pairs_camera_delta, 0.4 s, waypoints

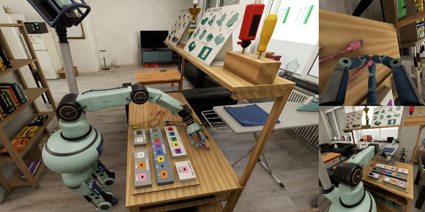R 278 256 984, 42 88 -21, -53 5 -85, 10, tips 0 -15 145, 9 5 144, -11 7 145. Base. Camera 1580, 0 -87 -50

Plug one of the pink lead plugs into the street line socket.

position x=-22 y=-31 z=-55 rotation rx=+8.6 ry=+3.3 rz=+9.3 grip=-10 thumb thumb_x=+0 thumb_y=+8 thumb_z=-3 index index_x=-6 index_y=-4 index_z=-3 middle middle_x=+9 middle_y=-7 middle_z=-5 | base forward=+0 left=+0 turn_left=+0.0
